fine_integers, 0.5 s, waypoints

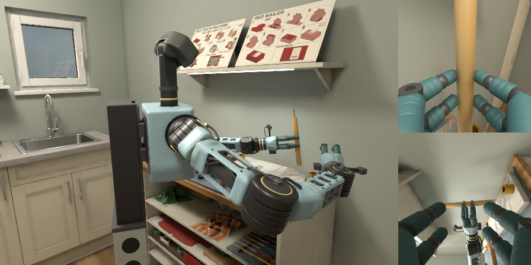R 570 -178 1089, 56 83 0, 0 0 -100, 45, tips 19 -31 131, 19 31 131, -19 31 131, -19 -31 131. L 646 110 1076, 87 -47 12, -49 -86 16, 16, tips 19 17 130, 19 -15 131, -19 -15 131, -19 17 131. Base. Camera -85 -911 1368, 25 95 -20, 96 -26 -2
56972,-17818,108935,-15209,4643,-4595,4533,1858,-3058,13126,1857,3095,13121,-1857,3094,13121,-1857,-3094,13122,64591,11002,107612,17873,-2975,19378,1582,1857,1667,13033,1857,-1535,13091,-1857,-1500,13085,-1857,1704,13070,0,0,0

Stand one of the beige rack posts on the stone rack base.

56964,-17965,108920,-15215,4628,-4594,4608,1858,-3076,13129,1857,3112,13127,-1857,3112,13127,-1857,-3111,13127,68560,3362,106777,20429,-3344,20479,86,1857,79,12420,1857,788,11941,-1857,818,11935,-1857,-684,11971,0,0,0
